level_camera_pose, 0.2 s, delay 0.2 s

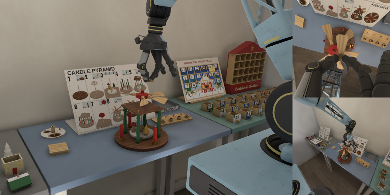R 22 261 1110, -9 99 -5, 70 10 71, 7, tips 0 -18 176, 30 123 159, 0 12 177, -30 123 158. Camera 534, 1 30 95, 100 -3 0
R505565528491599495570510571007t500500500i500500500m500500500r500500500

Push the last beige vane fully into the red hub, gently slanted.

R494564519495599485503515599000t500510497i500503498m500482491
